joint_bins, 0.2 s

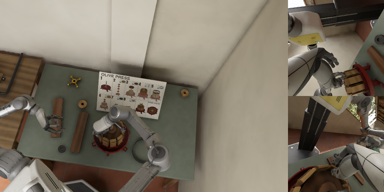R joints 87 29 -96 83 -43 65 83, 471 69 197, -3 2 -100, -85 53 4, 5, tips 16 37 134, 26 57 136, 7 59 136, -11 47 60. L joints -18 66 17 135 134 -65 -133, 378 269 240, 60 -67 -45, 71 70 -9, 48, tips 13 -19 134, 26 -82 136, 6 -83 135, -11 -43 71. Torso joints 761. Base. Camera 110 -270 1769, 41 16 -90, 56 -82 11

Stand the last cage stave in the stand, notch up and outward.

128 128 128 128 128 128 128 0 127 117 132 129 134 131 129 133 131 128 128 128 128 128 128 128 128 128 128 117 128 128 128 128 128 128 128 128 128 128 128 128 128 128 128 128
